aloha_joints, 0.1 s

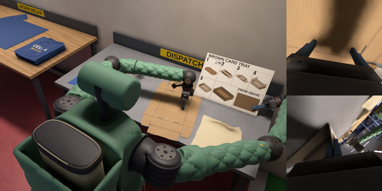R joints 74 42 -71 42 132 -109 -71, 918 -461 47, -34 80 -50, -86 -6 50, 3. L joints 81 23 -86 99 81 -91 0, 744 -62 15, 0 -1 -100, 97 24 0, 110. Torso joints 549. Base. Camera -366 -439 1054, 64 41 -65, 55 -83 2
[1.414, 0.398, -1.506, 1.726, 1.422, -1.580, -0.008, 1.00, 1.297, 0.727, -1.235, 0.729, 2.311, -1.907, -1.234, 0.03, 0.549, 0.000, 0.000, 0.000]

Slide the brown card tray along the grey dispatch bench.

[1.400, 0.401, -1.520, 1.725, 1.404, -1.568, 0.003, 1.00, 1.301, 0.722, -1.237, 0.715, 2.308, -1.918, -1.240, 0.00, 0.548, 0.000, 0.000, 0.000]
